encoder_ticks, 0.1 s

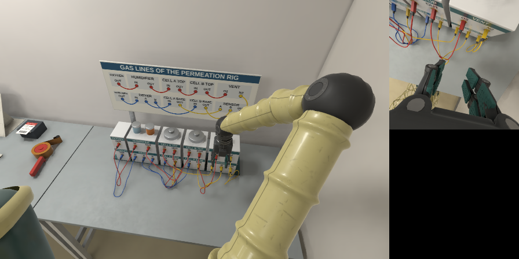R joints 145 32 5 111 -47 -41 34, 675 -386 1136, 1 0 -100, -19 -98 -1, 50. Torso joints 818. Camera 40 -190 1945, 73 -8 -68, -8 -100 3
3703,2413,2103,3317,1516,1581,2434,50,818

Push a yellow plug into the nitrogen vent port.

3740,2400,2110,3358,1525,1571,2459,50,818
